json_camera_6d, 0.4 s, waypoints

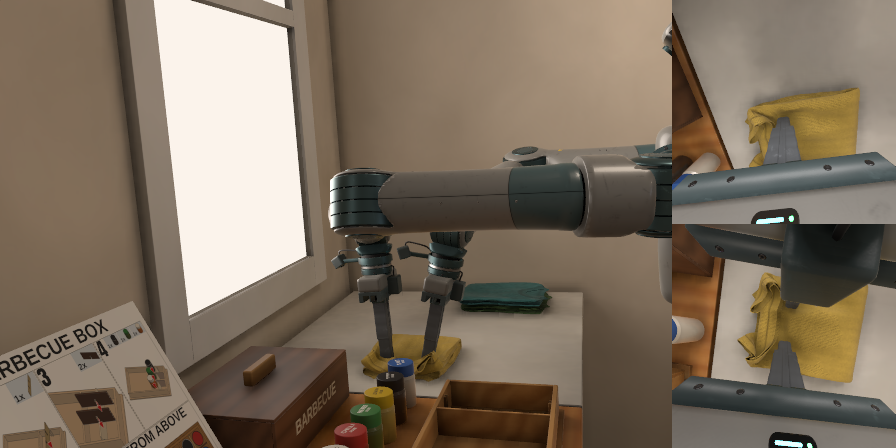R 185 260 1359, -15 98 15, 34 -9 94, 0. L 104 264 1391, 12 99 6, 35 -10 93, 0. Base. Camera 1258, -8 -99 -13
{"right": {"position": [0.185, 0.260, 1.359], "rotation": [-0.929, -0.194, 0.314, 0.336, -0.094, 0.937], "gripper": 0.000}, "left": {"position": [0.104, 0.264, 1.391], "rotation": [-0.930, 0.094, 0.356, 0.347, -0.098, 0.933], "gripper": 0.000}, "base": [0.000, 0.000, 0.000]}

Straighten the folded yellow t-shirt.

{"right": {"position": [0.185, 0.262, 1.359], "rotation": [-0.929, -0.194, 0.314, 0.336, -0.094, 0.937], "gripper": 0.004}, "left": {"position": [0.104, 0.267, 1.391], "rotation": [-0.930, 0.094, 0.356, 0.348, -0.098, 0.932], "gripper": 0.004}, "base": [0.000, 0.000, 0.000]}
